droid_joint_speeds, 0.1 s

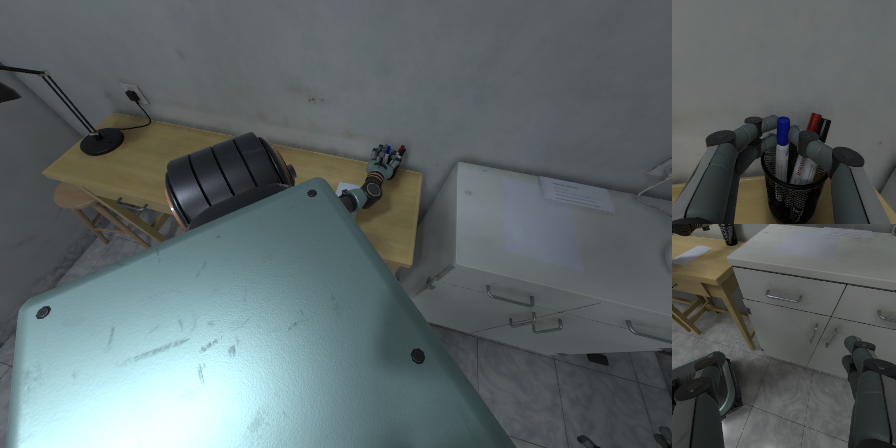R joints -1 46 89 95 -67 13, 494 -330 147, 37 70 -60, 90 -44 4, 126, tips 0 -75 146, 12 74 147, -12 74 147. L joints 1 22 72 96 32 22, 581 544 120, 79 61 -8, 61 -79 -2, 7, tips 0 11 144, 12 -13 146, -12 -13 146. Torso joints 746. Camera 80 53 741, 25 44 -86, 87 -50 0

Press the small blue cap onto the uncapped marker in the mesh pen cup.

[-0.02, 0.02, 0.00, 0.04, 0.01, -0.02, 0.00, 0.000, 0.000, 0.000, 0.000, 0.000, 0.000, 0.000, 0.000, 0.000, -0.03, 0.02, 0.10, -0.09, 0.06, 0.02, 1.00, 0.000, 0.000, 0.000, 0.000, 0.000, 0.000, 0.000, 0.000, 0.000, 0.000]
